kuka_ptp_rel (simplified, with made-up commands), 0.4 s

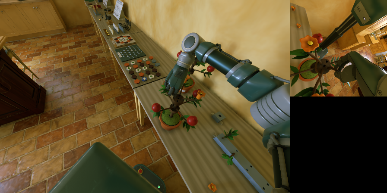R joints 90 3 -88 67 119 -102 -122, 480 118 1184, 9 16 -98, -99 -12 -11, 3, tips 14 37 124, 24 55 125, 5 55 125, -11 43 56, -22 42 51. Torso joints 880. Base. Camera 117 41 1594, 50 34 -79, 56 -83 0

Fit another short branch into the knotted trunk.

PTP_REL {A1 -0.44, A2 -0.11, A3 -0.15, A4 -0.08, A5 -0.38, A6 0.30, A7 -0.16}
GRIP(0.2)
SET_middle({middle_x -0.3, middle_y -0.6, middle_z -1.0})
